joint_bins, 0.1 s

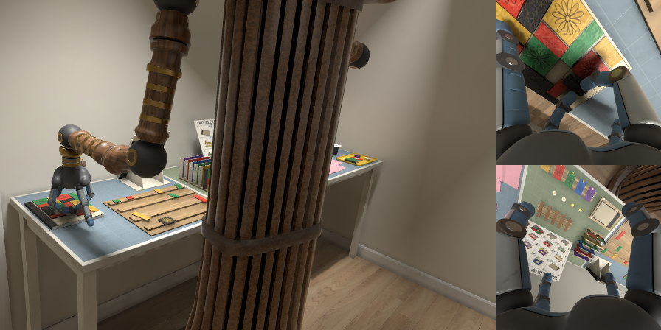R joints 78 77 -90 123 79 -97 -46, 534 -402 1246, 0 0 -100, 0 100 0, 195, tips 0 -110 179, 109 0 179, 0 109 179, -109 0 179. L joints -38 -14 55 99 12 -89 88, 441 445 832, 4 1 -100, 24 -97 0, 18, tips 0 19 163, 137 0 165, 0 -18 163, -141 0 162. Torso joints 610. Base. Camera -936 681 1470, 77 -56 -29, -56 -82 11

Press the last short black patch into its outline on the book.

128 128 128 128 128 128 128 255 128 128 128 128 128 128 128 128 128 128 128 128 128 129 128 126 127 130 127 18 128 128 128 128 128 128 128 128 128 128 128 128 128 128 128 128
